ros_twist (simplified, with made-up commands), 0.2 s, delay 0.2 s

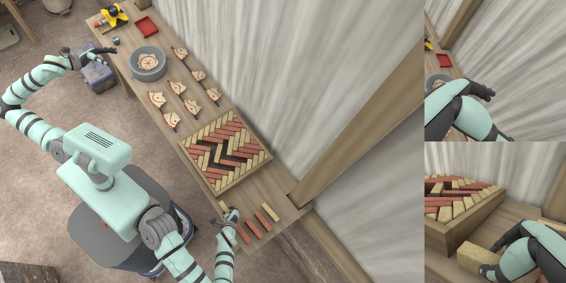R 298 -335 845, 13 56 -82, 97 -23 -1, 11, tips 13 22 104, 13 54 105, 5 37 60. L 377 332 1323, 56 -82 -10, -74 -55 38, 81, tips 13 10 103, 18 -89 104, 3 -89 105. Base. Camera 20 -487 2343, 30 26 -92, 65 -76 0

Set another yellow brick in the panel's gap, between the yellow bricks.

right_twist: {linear: {x: 0.004, y: -0.005, z: 0.146}, angular: {x: 0.00, y: 0.00, z: 0.00}}
right_gripper: {position: 0.000}
right_thumb: {thumb_x: 0.000, thumb_y: 0.000, thumb_z: 0.000}
right_index: {index_x: 0.000, index_y: 0.000, index_z: 0.000}
right_middle: {middle_x: 0.000, middle_y: 0.000, middle_z: -0.006}
left_twist: {linear: {x: 0.000, y: 0.000, z: 0.000}, angular: {x: 0.00, y: 0.00, z: 0.00}}
left_gripper: {position: 0.081}
left_thumb: {thumb_x: 0.000, thumb_y: 0.000, thumb_z: 0.000}
left_index: {index_x: 0.000, index_y: 0.000, index_z: 0.000}
left_middle: {middle_x: 0.000, middle_y: 0.000, middle_z: 0.000}
cmd_vel: {linear: {x: 0.000, y: 0.000}, angular: {z: 0.00}}
